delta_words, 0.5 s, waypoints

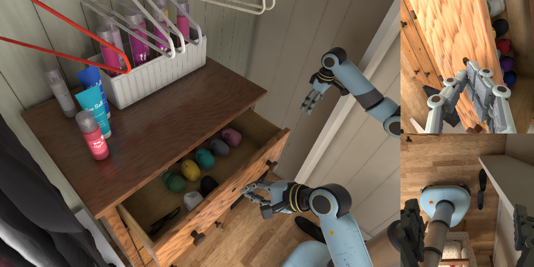R 503 737 834, 0 100 0, 72 0 70, 104. L 148 647 361, -61 65 45, -22 -69 69, 0. Camera 1837, 2 75 67, 100 -2 0

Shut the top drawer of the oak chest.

R right 0 tipaway 0 L left 6 down 38 away 45 tipaway 7 cw 5 tipleft 1 open 1
